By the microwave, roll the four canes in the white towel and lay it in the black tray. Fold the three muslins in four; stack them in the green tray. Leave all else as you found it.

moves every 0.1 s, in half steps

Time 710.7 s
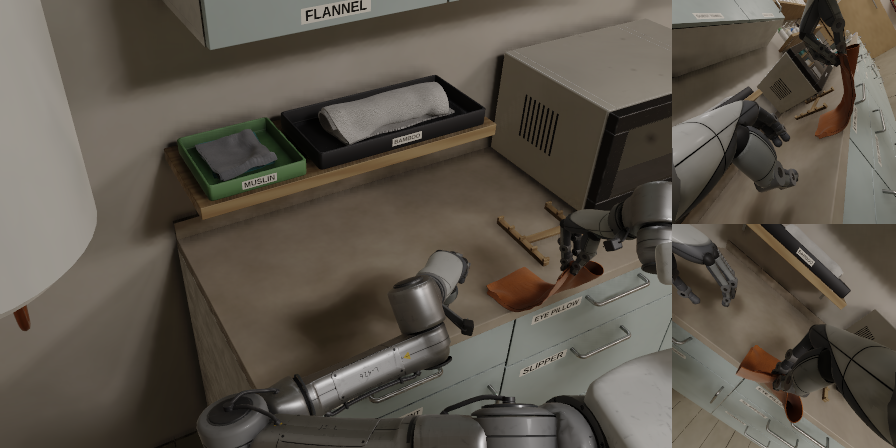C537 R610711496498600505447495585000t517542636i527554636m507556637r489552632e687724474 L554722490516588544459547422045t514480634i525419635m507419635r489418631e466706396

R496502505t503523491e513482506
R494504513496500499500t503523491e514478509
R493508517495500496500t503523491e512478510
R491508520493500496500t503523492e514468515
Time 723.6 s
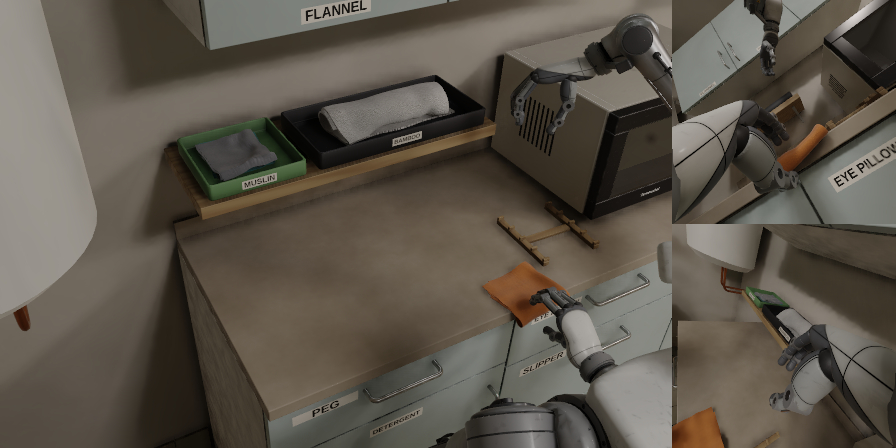C537 R598665549476596484408483536046t513520634i525581635m506582635r489582632e678668492 L606746498465549580519587455051t513483634i525416635m507416635r489415631e548757416

L511510504504496501500
L508506501504498501500
hold
hold
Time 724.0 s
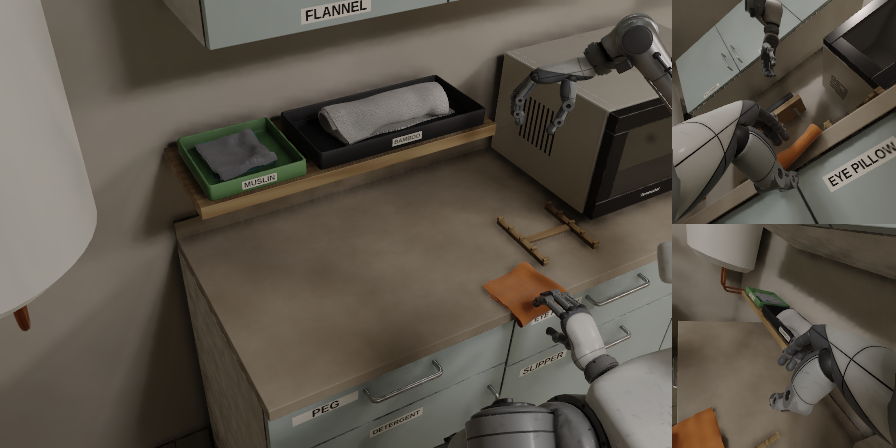C537 R598664549476596484408483536046t513520634i525581635m506582635r489582632e678668492 L608748499463547580520588457051t513483634i525416635m507416635r489415631e551757416

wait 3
R497498497 L496498499
hold
L497498497
R497496495
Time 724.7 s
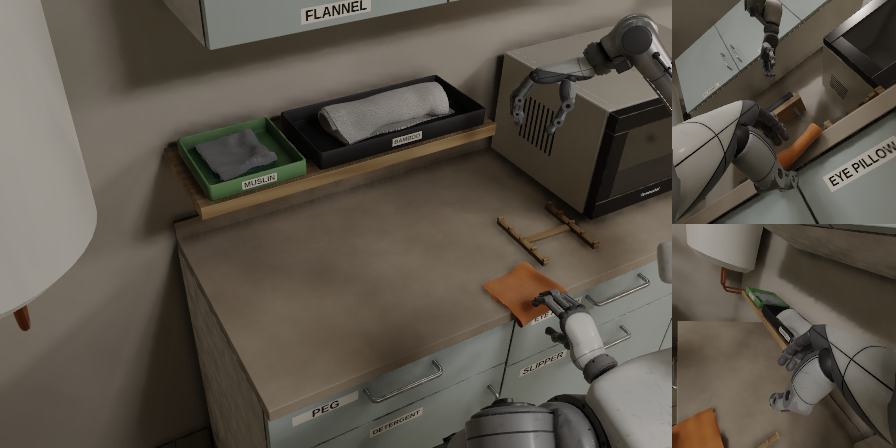C537 R598665549476596484408483536046t513520634i525581635m506582635r489582632e678668492 L607748499463547580520588457051t513483634i525416635m507416635r489415631e551757416

hold
hold
L497498501
L496498507
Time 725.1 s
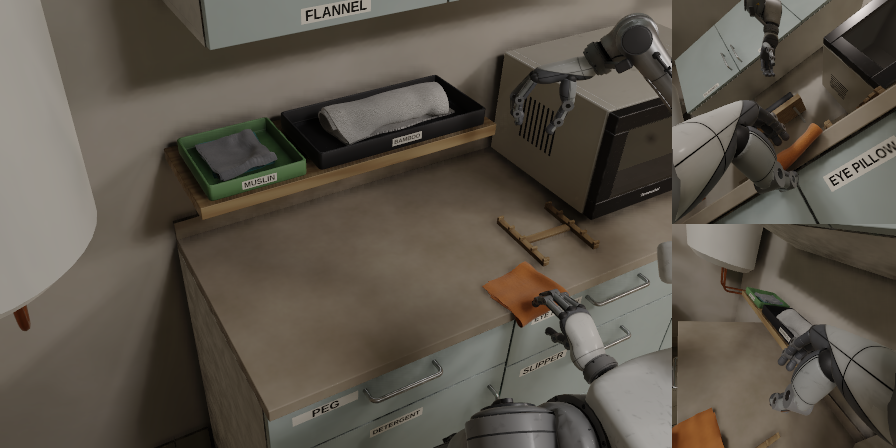C537 R598664549476596484408483536046t513520634i525581635m506582635r489582632e678668492 L607748499463547580520588457051t513483634i525416635m507416635r489415631e550757416

L491498514
L488498519498500499500
L485498520
L486498523499500497500
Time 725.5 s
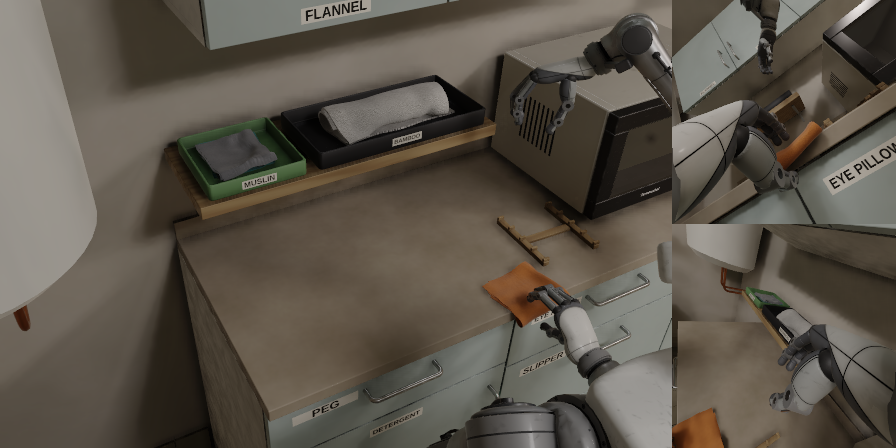C537 R598664549476596484408483536046t513520634i525581635m506582635r489582632e678668492 L606748503463548579520588456051t513483634i525416635m507416635r489415631e549756417

L486498523499500497500
L489496520498500499500
L491496514498500499500
L493498510498500499500t500498500i500501500m500502500r500502500e496492511
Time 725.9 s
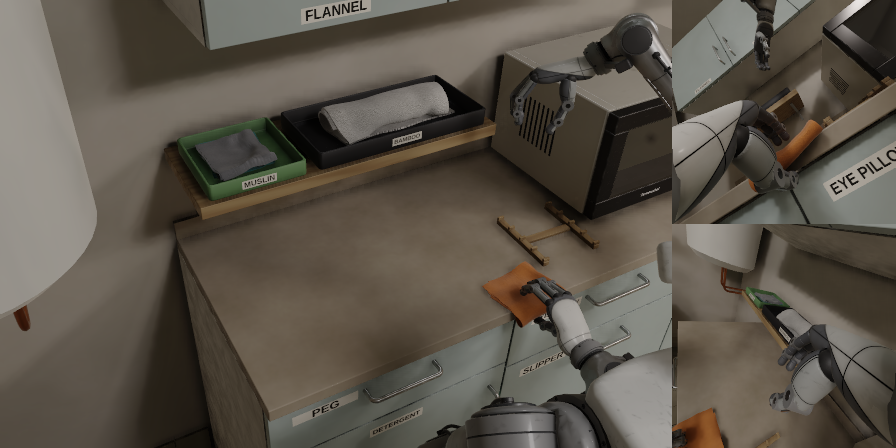C537 R598664549476596484408483536046t513520634i525581635m506582635r489582632e678668492 L603748508463549579521587455051t513483634i525416635m507416635r489415631e549755419

L495498503496500499500t500497500m500501500
Lt500492499i500504500m500503499r500505500
L499494496499500497500t500498500i500502500m500503500r500502500
L499494496499500497500t501497500i500504500m500505500r500505500
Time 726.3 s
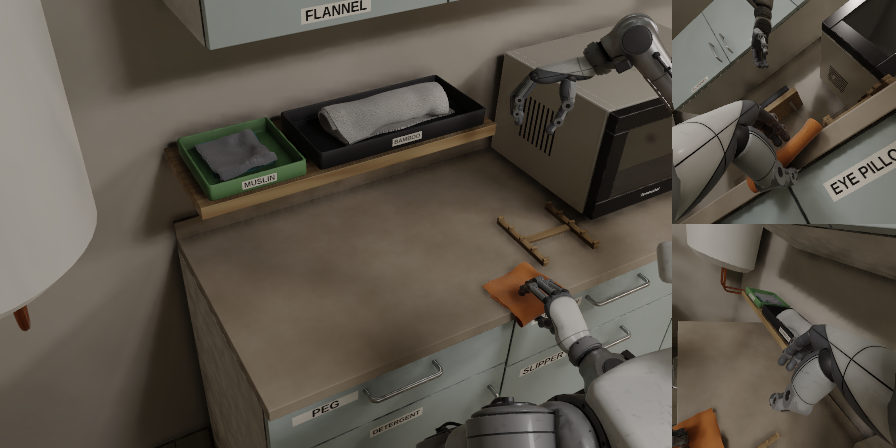C537 R598664549476596484408483536046t513520634i525581635m506582635r489582632e678668492 L603747508464551578522586453043t514478633i525419635m507419635r489419631e548754419

L499494496496500499500t500498500i500504500m500504500r500504500
L500494494496500499500t500497500i500504500m500505500r500505500
L500492494496500499500t500497500i500504500m500505500r500504500
L497492495497500497500i500504500m500505500r500505500
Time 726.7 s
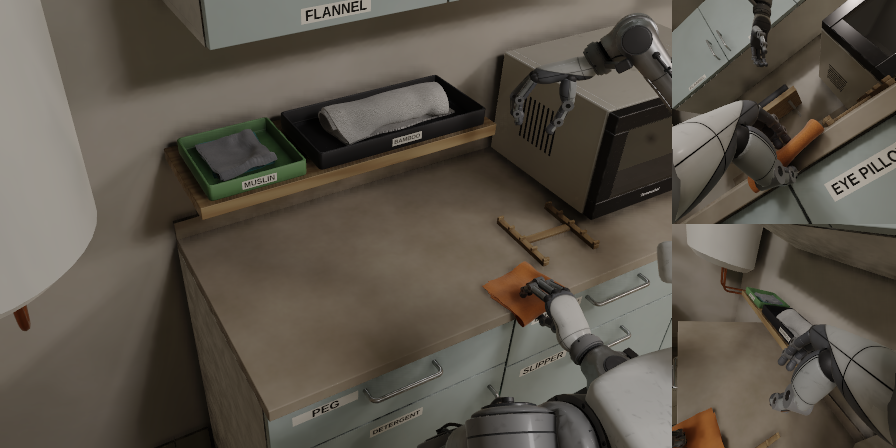C537 R598664549476596484408483536046t513520634i525581635m506582635r489582632e678668492 L603747508464553577522584451037t514476634i525423635m507424635r489423631e549755419

L497494495497500497500t500497500i500504500m500504500
L497494495i500504500m500504500r500504500
L499494496496500499500t500497500i500504500m500504500r500503500
L499494496t500497500i500504500m500504500r500504500
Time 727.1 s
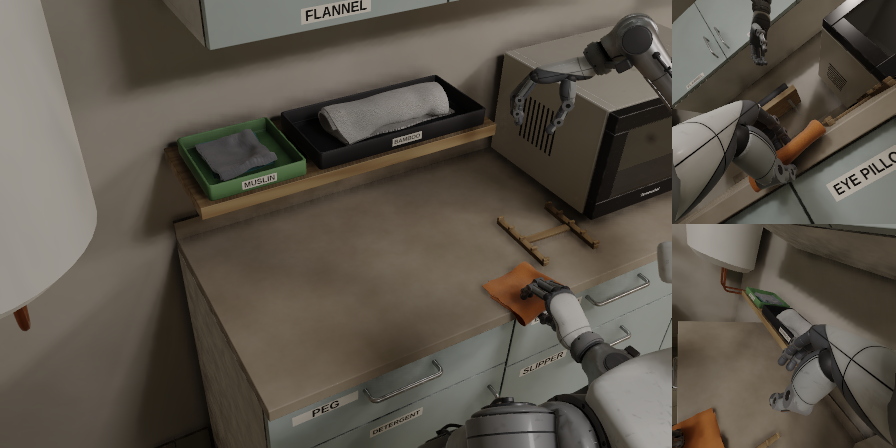C537 R598664549476596484408483536046t513520634i525581635m506582635r489582632e678668492 L603746507465556575523583450029t515473634i525428635m507429635r489428631e549755419

L499494496496500499500t500497500i500504500m500503500r500504500
L499494496t501495500i500504500m500504500r500504500
L499494496498500499500i500504500r500503500
L499494497497500497500t501495500i500504500m500504500r500504500
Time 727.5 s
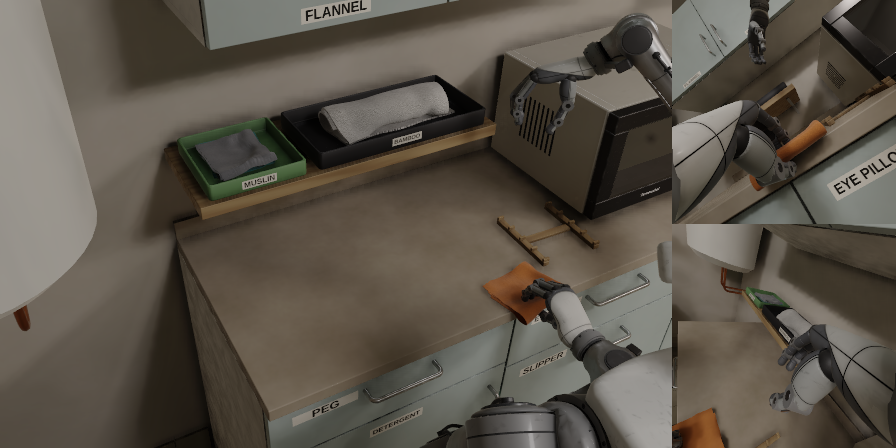C537 R598664549476596484408483536046t513520634i525581635m506582635r489582632e678668492 L603745506465558574524581447019t515468634i525433635m507434635r489434631e549755419

L497492497i500504500m500503500
L497492495496500499500t500497500i500504500m500504500r500504500
L497494495496500499500t500497500i500504500
L499494497t500497500i500504500m500504500r500504500
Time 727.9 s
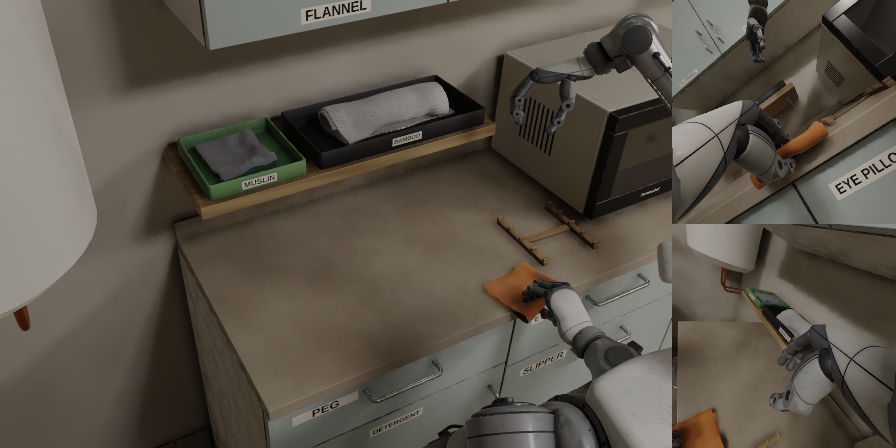C537 R598664549476596484408483536046t513520634i525581635m506582635r489582632e678668492 L603744506467561572525579445010t516465634i525438635m507438635r489438631e550755418

L499494497498500499500t501497500i500505500m500505500r500505500
Lt501496500i500505500m500505500r500505500
Li500505500m500505500r500505500
Lt501496501i500506500m500506500r500505500
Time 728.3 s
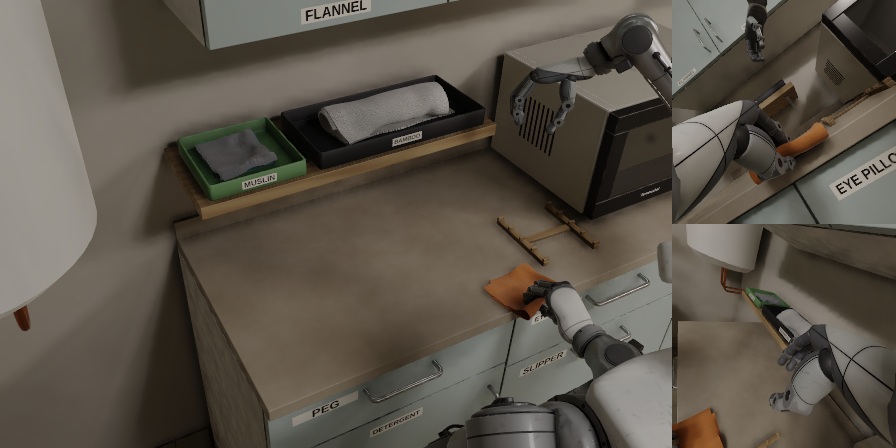C537 R598664549476596484408483536046t513520634i525581635m506582635r489582632e678668492 L603744506467562571526579444004t516462634i525442636m507443636r489443632e550755418

Lt501495500i500506499m500506499r500505500
Lt501493500
Lt501491498i499505498
Lt502484495i497509497m499506497
Lt503478492i496513495m499509496
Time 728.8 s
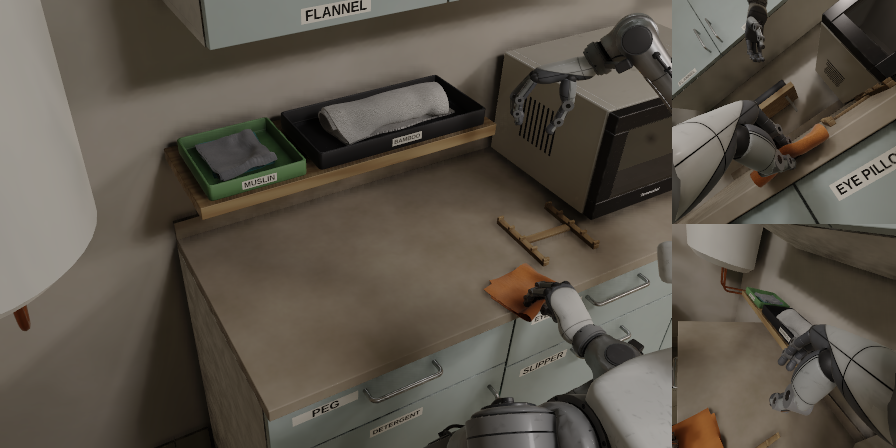C537 R598664549476596484408483536046t513520634i525581635m506582635r489582632e678668492 L603743506467561572526579444002t516463636i526445636m507445637r489448632e550755418

Lt503477492
Lt503477492
Lt503477492i497513495
Lt503477492
Lt503477492
Lt503477492
L499498497t503476492
L499496497t503476492
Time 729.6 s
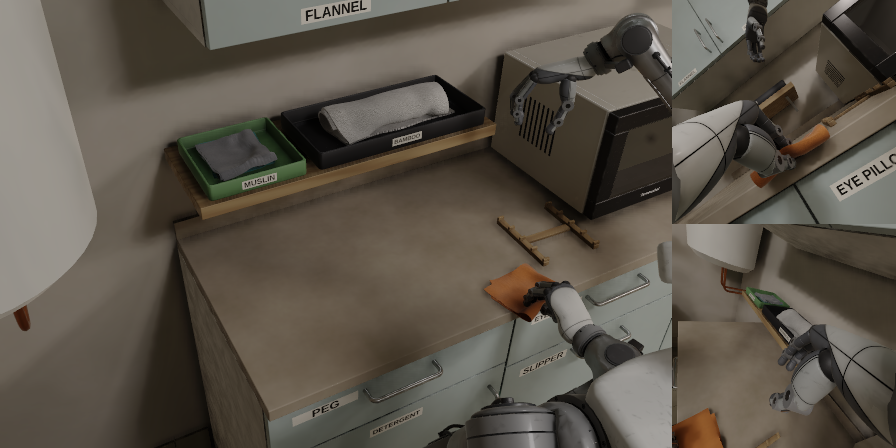C537 R598664549476596484408483536046t513520634i525581635m506582635r489582632e678668492 L603743506467561572526579444000t516462636i526446636m508446637r489447632e550755418

L496490499t503476492
L496482499t503476492
L494474498t503476492
L494468498t503476492e500490515
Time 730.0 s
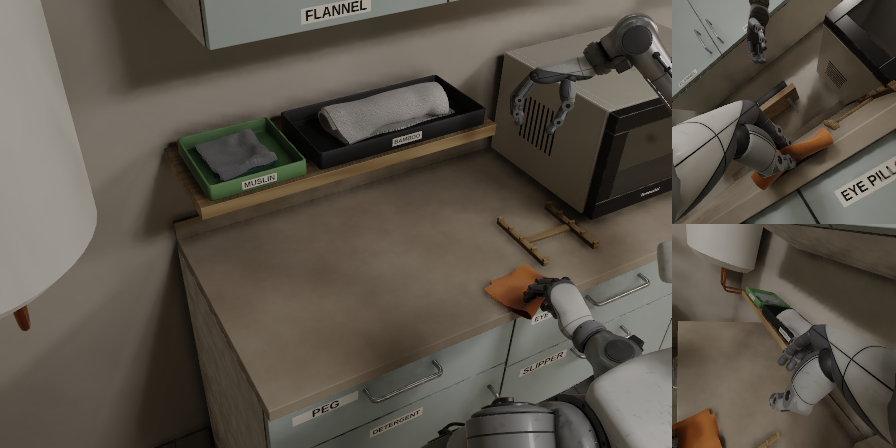C537 R598664549476596484408483536046t513520634i525581635m506582635r489582632e678668492 L602740506467561572526579444000t516463636i526446636m508446637r489447632e550755419

L494466500t503476492e499488516
L491464501t503476492e499490516
L489462501t503476492e500490515
L484460499t503476492e496490513
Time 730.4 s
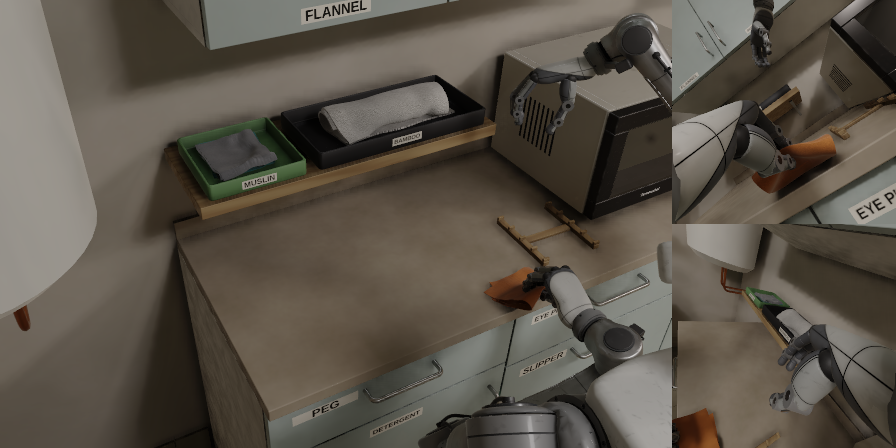C537 R598664549476596484408483536046t513520634i525581635m506582635r489582632e678668492 L601733507467562571526579444000t516463636i526446636m508446637r489447632e550753422

L477458499498500499500t503476492e489490513
L467454498t503476492e483490513
L456450499499500497500t503476492e475490511
L448448498499500497500t503476492e469490511
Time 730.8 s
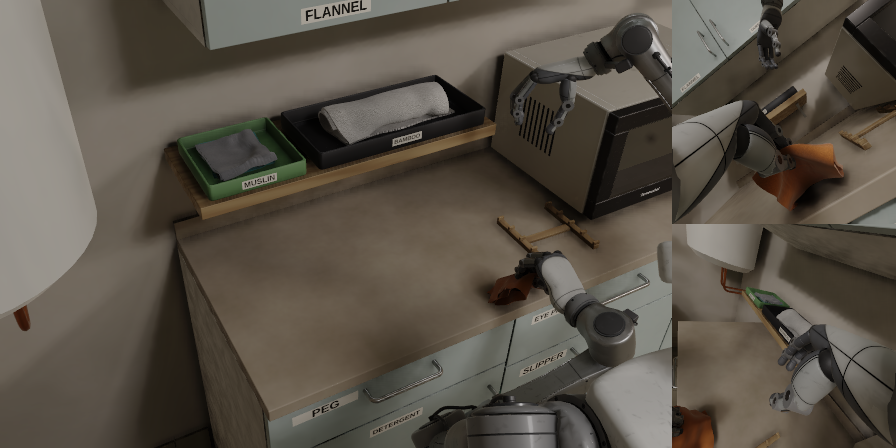C537 R598664549476596484408483536046t513520634i525581635m506582635r489582632e678668492 L595724507468563571526578443000t516463636i526446636m508446637r489447632e546751424

L440446496496500499500t503476492e465490510
L436446496496500499500t503476492e465488512
L434446496496500499500t503476492e463486511
L436446496496500499500t503476492e463484511
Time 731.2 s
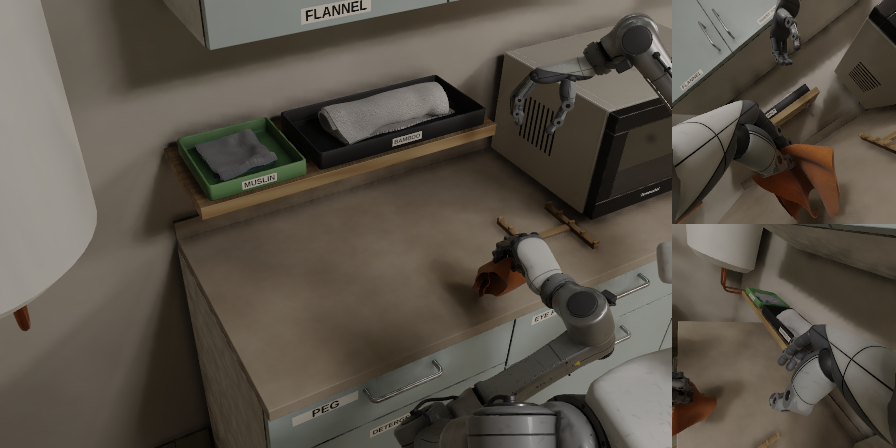C537 R598664549476596484408483536046t513520634i525581635m506582635r489582632e678668492 L582713506469566569527575440000t516463636i526446636m508446637r489447632e539749426

L438448497496500499500t503476492e465484512
L438452497496500499500t503476492e465484510
L438454497494500498500t503476492e465484510
L435454498494500498500t503476492e465482512
